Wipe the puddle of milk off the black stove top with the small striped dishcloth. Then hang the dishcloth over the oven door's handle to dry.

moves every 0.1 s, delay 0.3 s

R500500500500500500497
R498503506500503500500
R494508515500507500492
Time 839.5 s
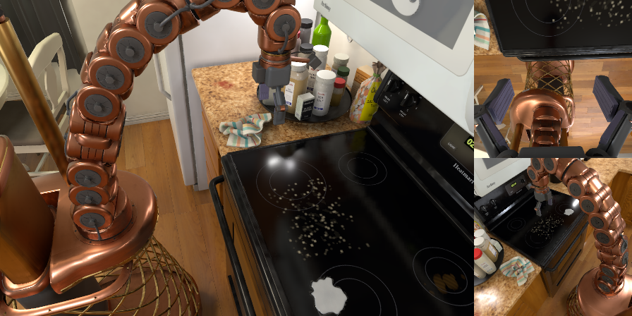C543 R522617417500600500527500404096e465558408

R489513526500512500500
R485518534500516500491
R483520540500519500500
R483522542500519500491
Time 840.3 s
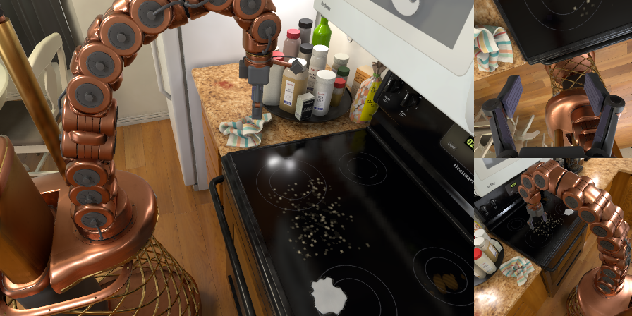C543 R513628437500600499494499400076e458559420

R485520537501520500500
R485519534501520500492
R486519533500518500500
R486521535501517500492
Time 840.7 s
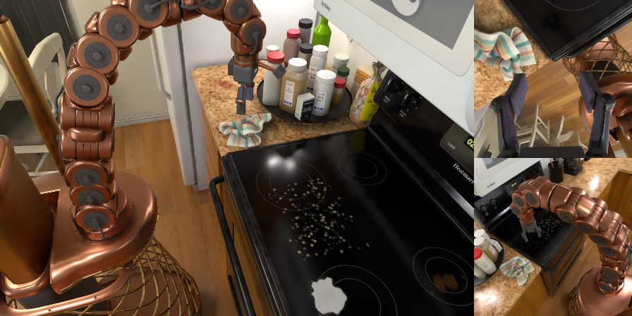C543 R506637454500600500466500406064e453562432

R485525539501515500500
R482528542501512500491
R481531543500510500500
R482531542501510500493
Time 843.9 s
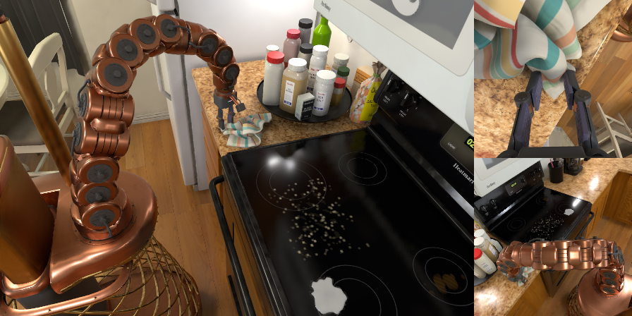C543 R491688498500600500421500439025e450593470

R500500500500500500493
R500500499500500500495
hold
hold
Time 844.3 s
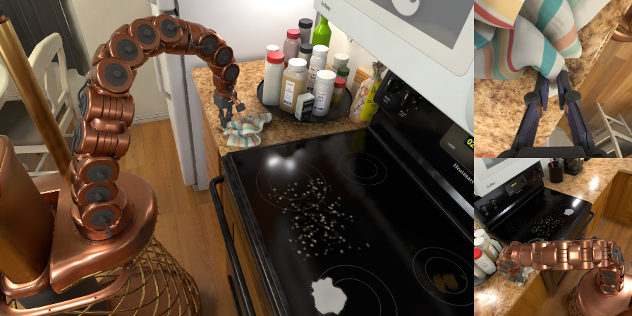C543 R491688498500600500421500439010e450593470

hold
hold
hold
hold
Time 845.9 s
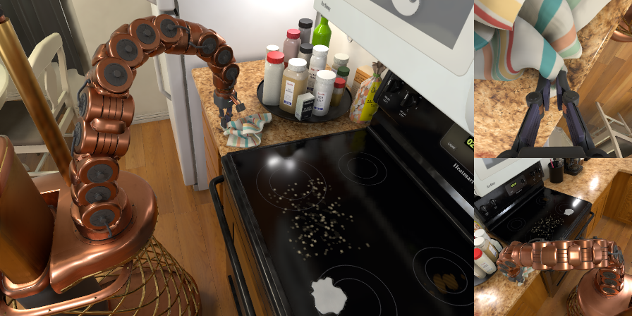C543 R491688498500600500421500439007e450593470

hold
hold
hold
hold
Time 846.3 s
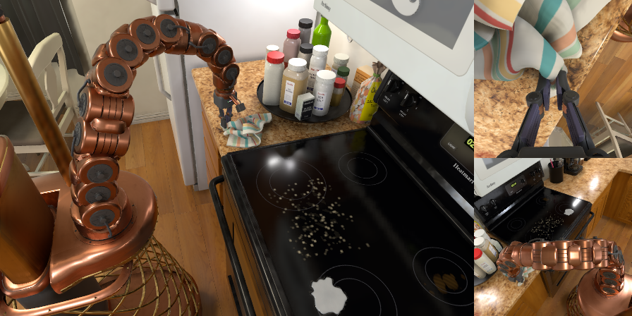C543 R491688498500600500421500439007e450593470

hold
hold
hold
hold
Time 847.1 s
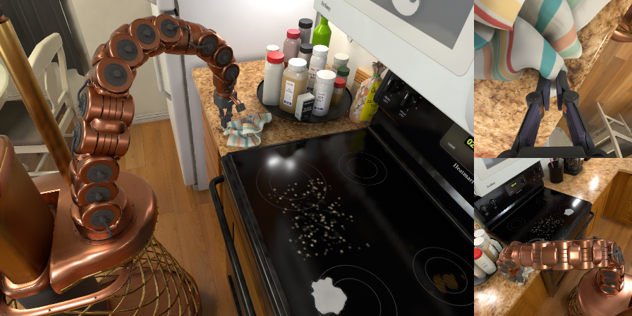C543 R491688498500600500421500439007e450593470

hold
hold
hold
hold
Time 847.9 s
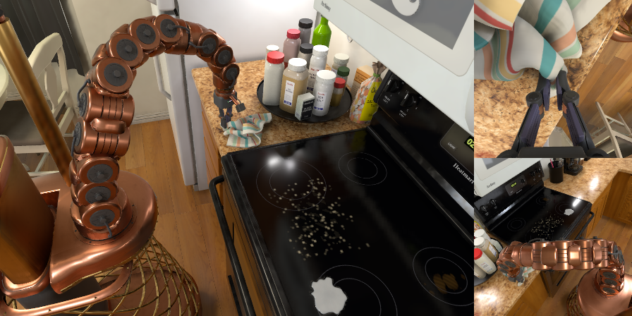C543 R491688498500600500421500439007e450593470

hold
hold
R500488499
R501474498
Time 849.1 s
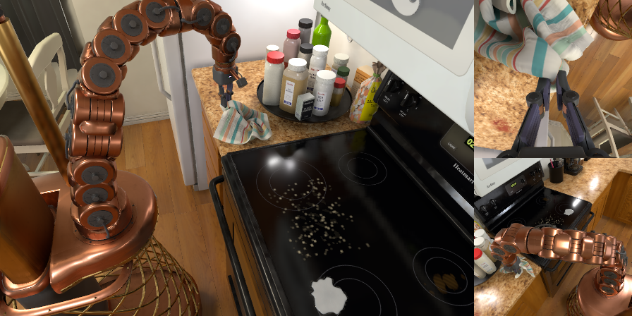C543 R492659493501600500421501439007e446579461

R501454468501495497500
R501455464502495497500
R501457461502496496500
R503460460501496496500
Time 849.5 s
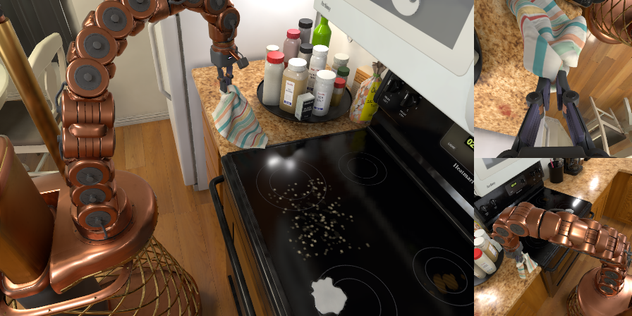C543 R492639483503600502424504435007e443568451

R506463457501496497500
R508467455501496497500
R511472452500496497500
R513476450499495497500
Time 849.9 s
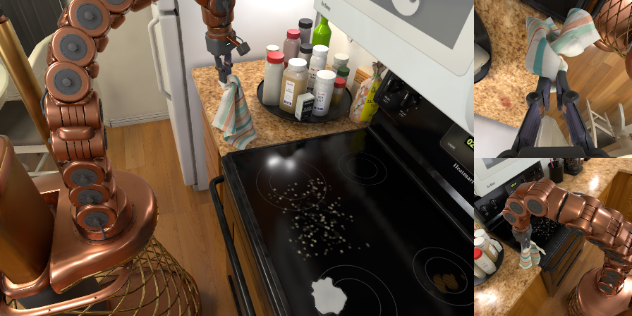C543 R493622467509599506428510431006e436558438

R518482448497494497500
R520486447495494496500
R522492447494494496500
R523497447495495496500
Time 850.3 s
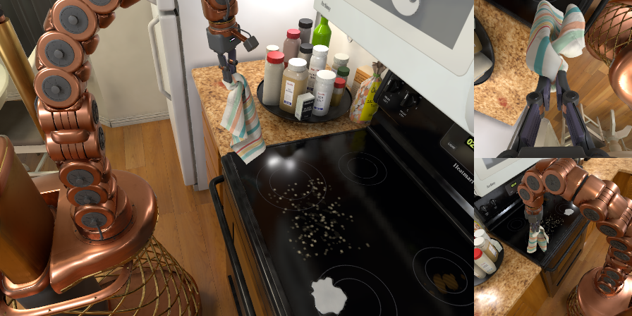C543 R497611447512599507433513427006e435552424

R524500447495495496500
R524501447495495496500
R525501447495495496500
R525501447495495497500
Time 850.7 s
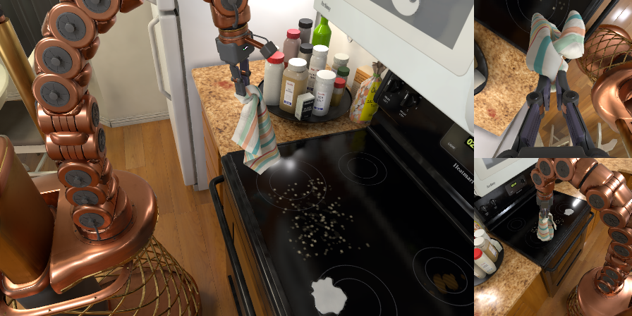C543 R506608425516599502440511421006e438551414

R525502447495495497500
R525503447495495497500
R525503447495495496500
R525503447494495496500
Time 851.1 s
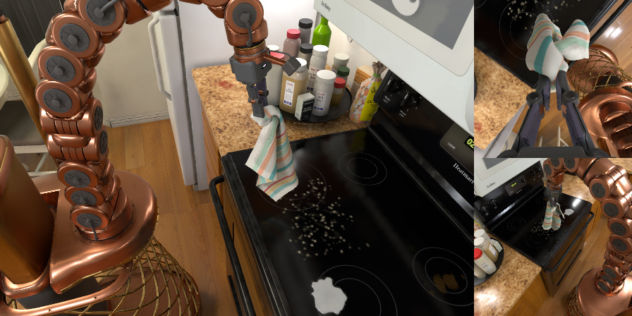C543 R516608404520598497446509416006e444551404

R525502447494495496500
R525503447495495496500
R525507448495495496500
R525514449494494496500
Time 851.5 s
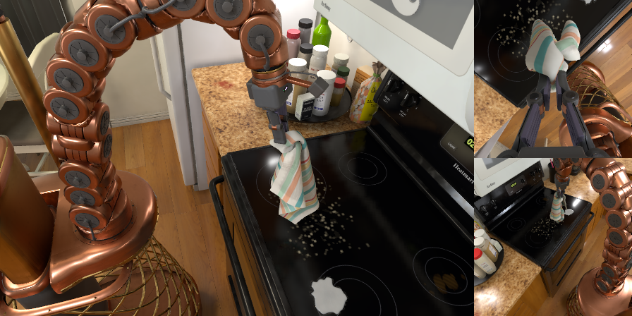C543 R526610382524597493453505412006e451553393

R525521453494495496500
R524528456496497497500
R522537463
R520544468
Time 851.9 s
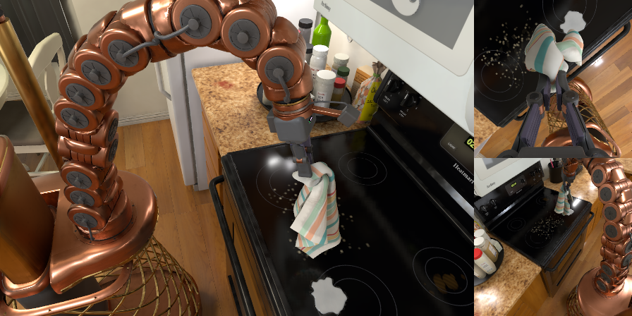C543 R536613361529595489460501408006e459557382

R517548474
R516551479
R514553482
R514553483
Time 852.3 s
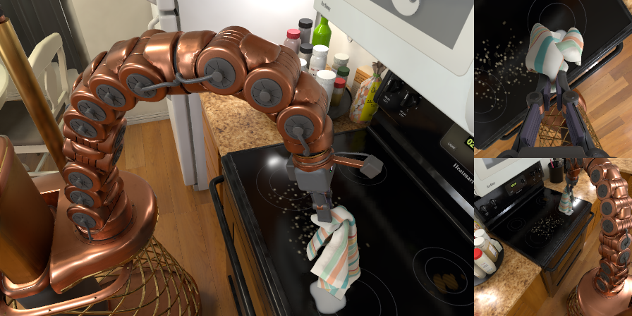C543 R544629346530594487461500408006e467564373

R512550486
R511547489
R509545492
R506545494
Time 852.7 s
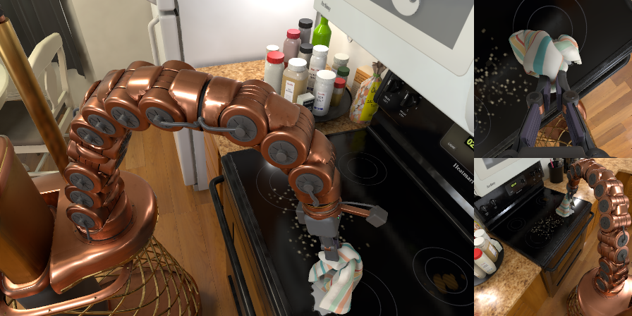C543 R550650339531594487461500408006e475574366

R505542496
R505539498
R504533499
R502526499
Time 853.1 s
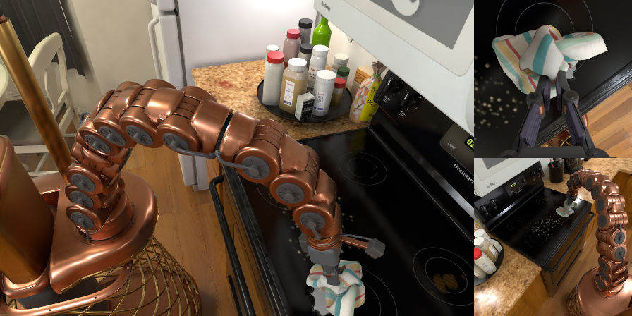C543 R553669336531594487461500408006e481583361

R501514499
hold
hold
hold
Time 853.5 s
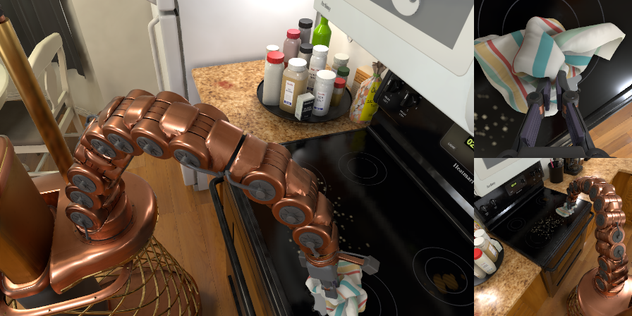C543 R555681335531594487461500408006e485590359

hold
R498502495
R495502490
R489501487
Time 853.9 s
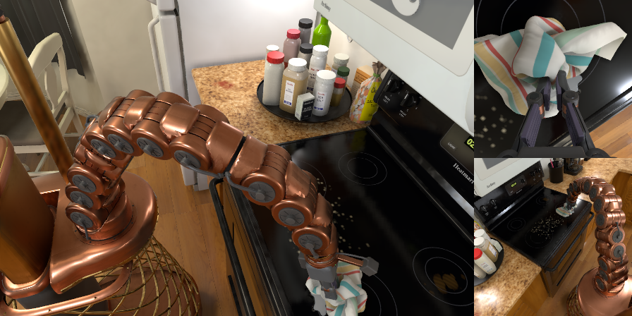C543 R555681335532594487461500408006e486591359

R484501488
R480501493
R479502501
R480501509
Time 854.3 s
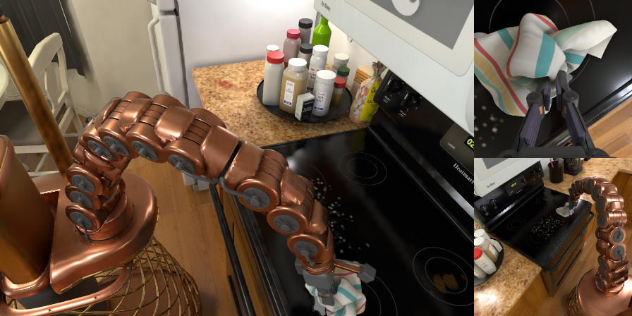C543 R551681331532594487461500408006e484591357

R483500514
R487502519
R493502521
R500502522
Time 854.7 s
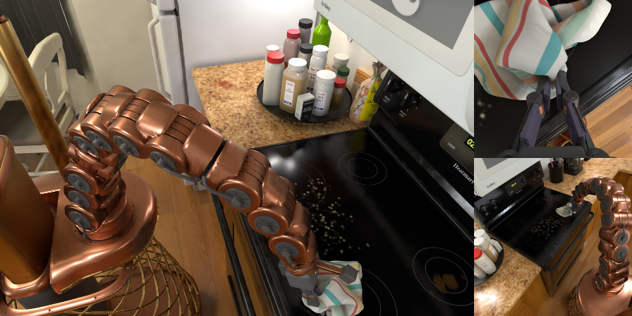C543 R543682332532594487461500408006e477588356

R505502522
R511502519
R516502516
R520502511
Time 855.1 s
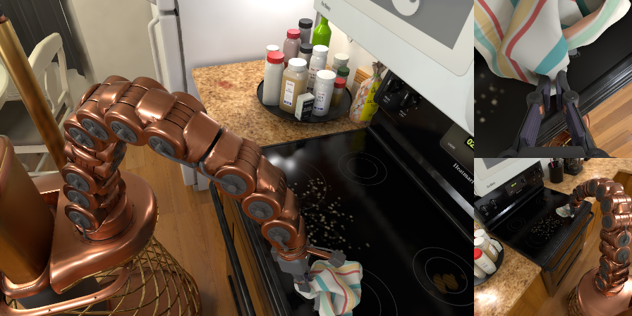C543 R541683341532594486461500408006e476586362

R522502507
R523502500
R523503495
R520503489
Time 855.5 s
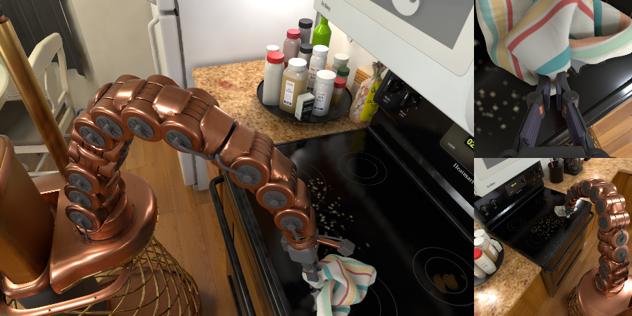C543 R548684347531594487461500408006e481587367

R518501484
R513501477
R508501471
R497500468
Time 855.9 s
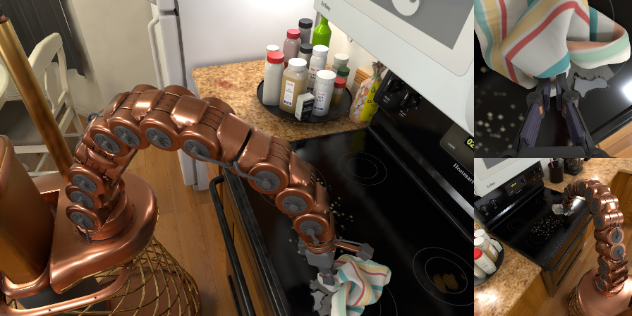C543 R557685344531594487461500408006e488591366

R485503470
R475503478
R470503487
R468501499
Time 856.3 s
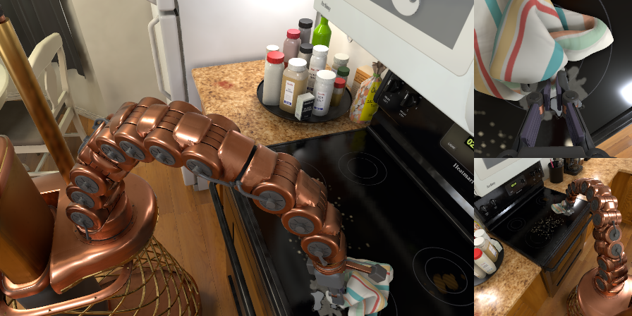C543 R558685332531594487461500408006e490595358

R469502509
R475502521
R483501527
R493501528
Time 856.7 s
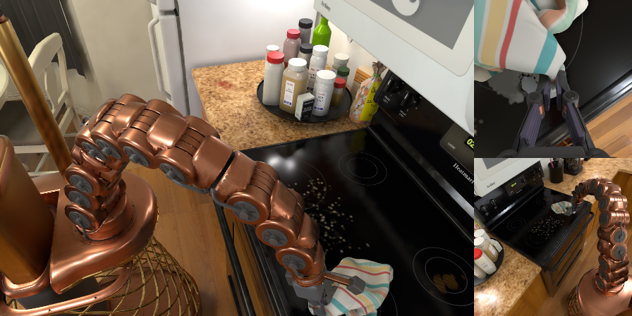C543 R546686329532594487461500408006e481592353

R499502524
R502501514
R502501505
hold
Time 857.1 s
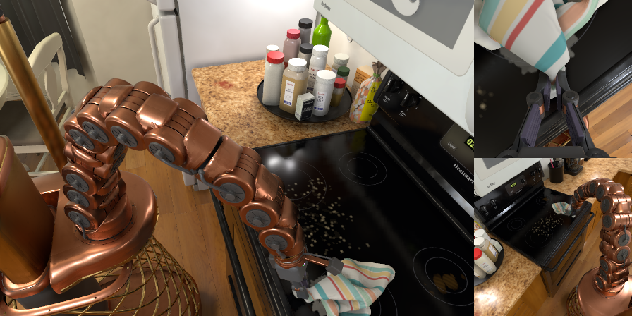C543 R540686339532594486461500408006e476588360

hold
R497489503500498501500
R492476506500496502500
R486462508500495502500
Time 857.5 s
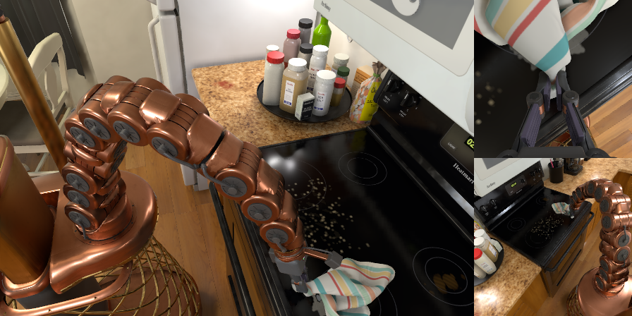C543 R540686341531594486461500408006e476587362

R482454509501494503500
R480449510501493504500
R480447510500492505500
R479448511500492506500
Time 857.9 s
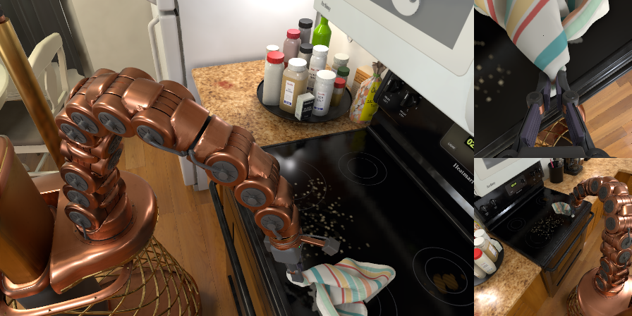C543 R536675344530595488466499406006e471582364

R478447511501492505500
R476448511501491505500
R473451511501490506500
R470452511501488508500
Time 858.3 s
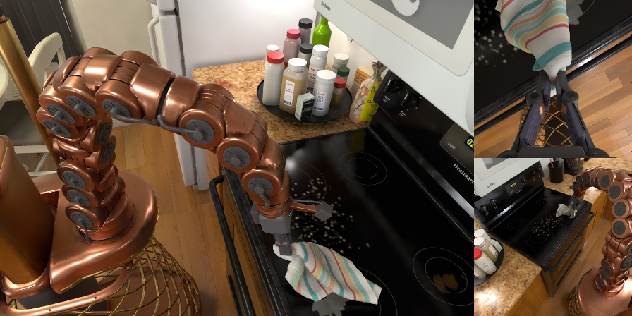C543 R527654348525596491477497403006e459571366

R466453509501485509500
R464458509501483510490
R463461508500483510500
R464467508500483511500
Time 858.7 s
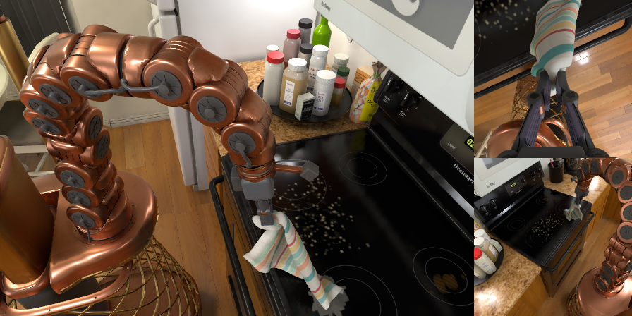C543 R515633353519598496492497400006e447562369

R466470507501484510500
R473477505501487508500
R481483503501491506500
R491491501
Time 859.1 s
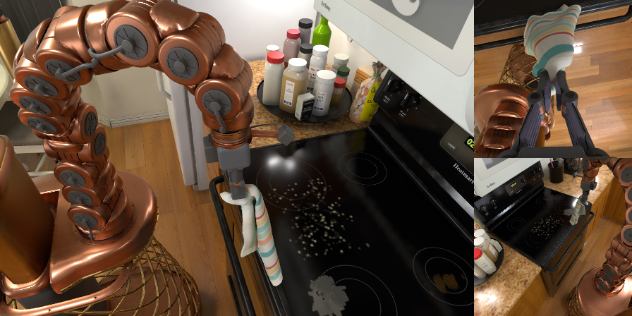C543 R500618356507600499516498401005e439556370

R497497501500498502500
hold
hold
hold
